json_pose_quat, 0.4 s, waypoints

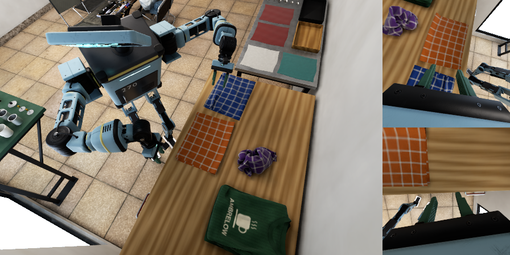R 541 -113 997, 21 7 -98, 69 -71 10, 44. L 384 363 1050, 33 -47 -82, -82 -57 0, 50. Base. Camera 937 -148 1852, -44 25 -86, 56 82 -5
{"right": {"position": [0.541, -0.113, 0.997], "rotation": [0.009, 0.919, 0.378, 0.109], "gripper": 0.044}, "left": {"position": [0.384, 0.363, 1.050], "rotation": [0.139, 0.845, -0.440, 0.269], "gripper": 0.050}, "base": [0.000, 0.000, 0.000]}

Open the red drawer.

{"right": {"position": [0.532, -0.239, 0.984], "rotation": [0.037, 0.810, 0.574, 0.110], "gripper": 0.040}}
